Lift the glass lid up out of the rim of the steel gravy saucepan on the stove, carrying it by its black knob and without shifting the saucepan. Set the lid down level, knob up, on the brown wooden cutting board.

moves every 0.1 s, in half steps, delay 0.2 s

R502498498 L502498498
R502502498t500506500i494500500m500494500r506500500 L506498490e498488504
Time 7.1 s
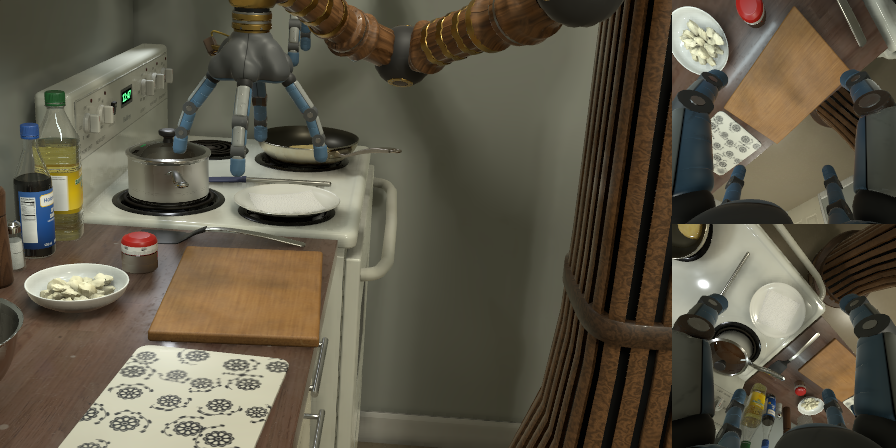C517 R483559714500600500492500400195t500390679i609500679m500609679r391500679e541499799 L468582603500600500508500600195t500610679i610500679m500390679r390500679e532553672

R500508498t500512500i489500500m500489500r511500500 L514500480e498468512
R498518498t500511500i489500500m500489500r511500500 L526500464e494450516
R496530498t500508500i489500500m500489500r511500500 L538498446e486438514
R490544500t500505500i489500500m500489500r511500500 L550498428e476424510
R482552502t500505500i489500500m500489500r511500500 L559498414e464402504
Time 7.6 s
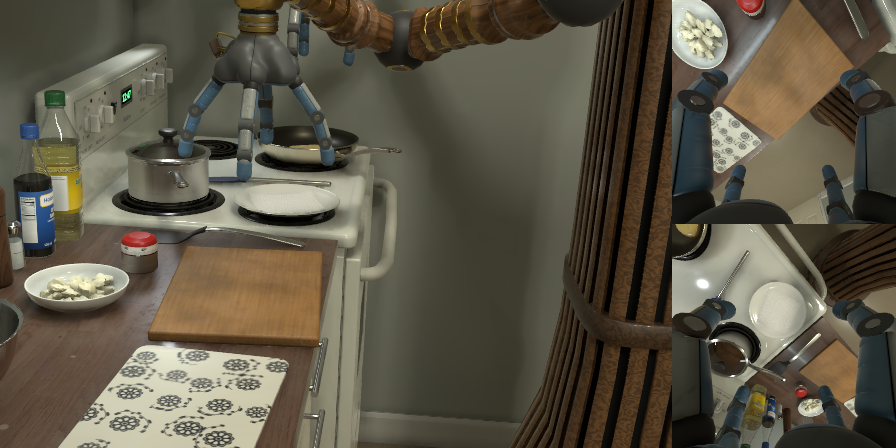C517 R482562715500600500492500400175t500403679i597500679m500597679r403500679e541500799 L471582597500600500508500600195t500610679i610500679m500390679r390500679e531547674

R470558506t500506500i489500500m500489500r511500500 L563498408e454400492
R458562508t500507500i489500500m500489500r511500500 L565498406e446442474
R448558512t500508500i489500500m500489500r511500500 L565500406e440484458
R438550514t500508500i489500500m500489500r511500500 L565500404
R430538516t500509500i489500500m500489500r511500500 L565498406
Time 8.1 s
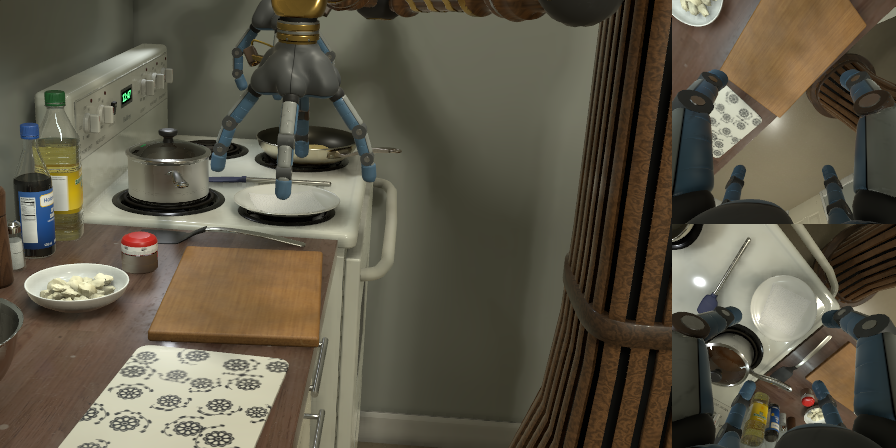C517 R474578717501600500492500400148t500413679i580500679m500580679r420500679e538509798 L487582574499600501509499600195t500610679i610500679m500390679r390500679e520525672

R426530518t500509500i488500500m500488500r512500500e466516478 L565498406
R424520518t500509500i495500500m500495500r505500500e464508476 L565500406
R422514520t500509500i495500500m500495500r505500500e466508476 L567500406
R420510519t500511500i496500500m500496500r504500500e462506472 L565500406
R420508519t500502499i493500499m500493499r507500499 L565500406
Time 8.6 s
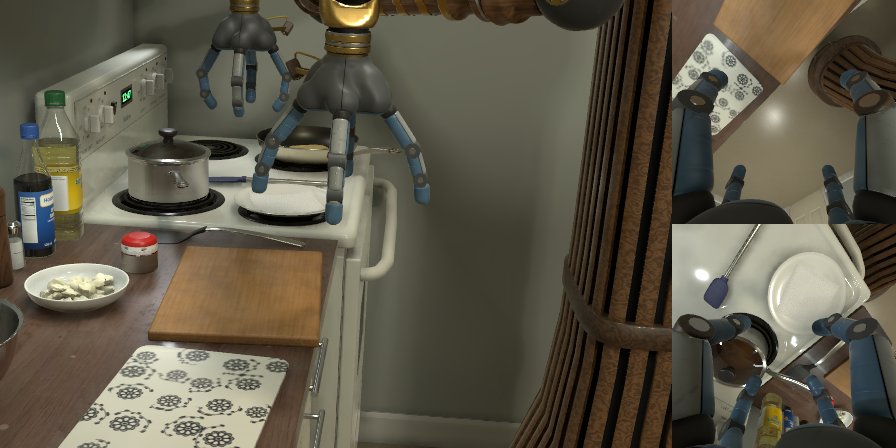C517 R453588722501600499492500400119t500427679i566500679m500566679r434500679e530515794 L504582550500600501509500600195t500610679i610500679m500390679r390500679e499525654

R420510517t500513498i477500495m500477495r523500495 L565500408
R418508517t500504500i500500499m500501500r499500500 L565498408
R424514518t500512498i490500498m500490498r510500498e456506462 L565500408e455496372
R430516518t500498501i511500502m500511502r489500502 L565500408
R440520516502500504500 L565500408
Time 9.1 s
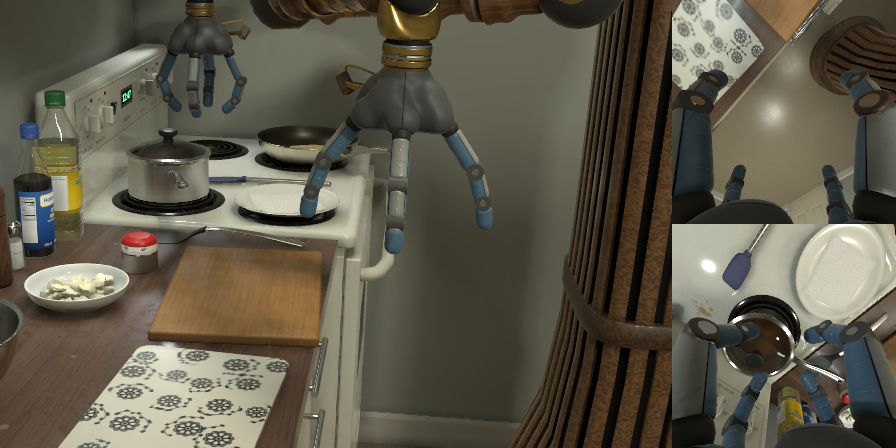C517 R431591728502600499492499400095t500440678i554500677m500554678r446500678e520517785 L521582525500600501509499600195t500610679i610500679m500390679r390500679e480524621

R450526512 L565500408
R464530508t500498500 L565498408
R480532504 L565498410
R492532502 L559500418e507496392
R498526500e490512488 L550500430
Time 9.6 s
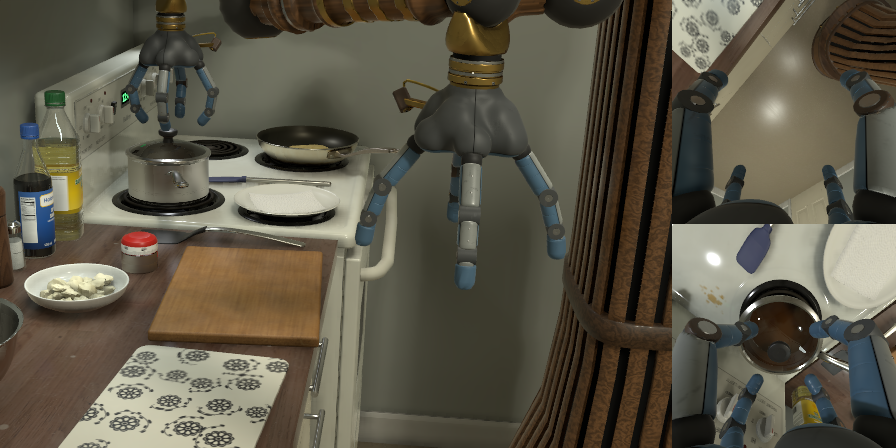C517 R417599731501600500492500400104t500438679i561500679m500562679r438500679e511521776 L538582500500600501509499600195t500610679i610500679m500390679r390500679e473523582

R502520500e494508492 L538498450
R502512502 L526498468
R502508502 L514498484
hold
hold
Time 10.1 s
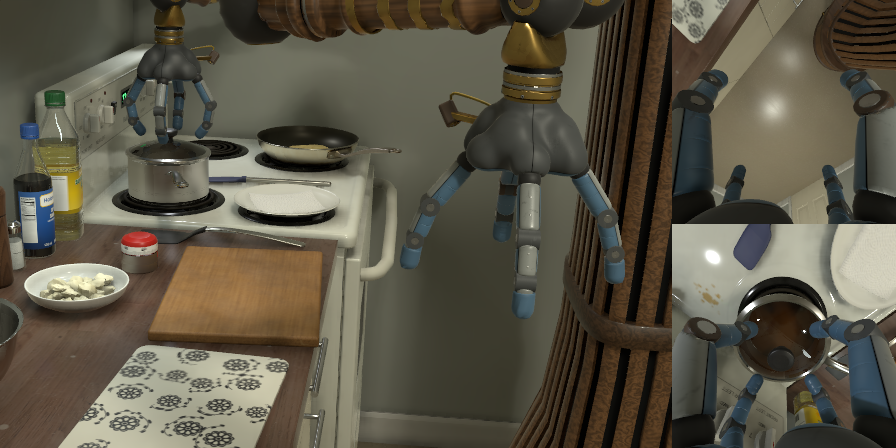C517 R416605731500600500492500400104t500438679i562500679m500562679r438500679e511524775 L548582485500600501508499600195t500610679i610500679m500390679r390500679e475522557

hold
L504500500
hold
hold
R506496500 L504498500
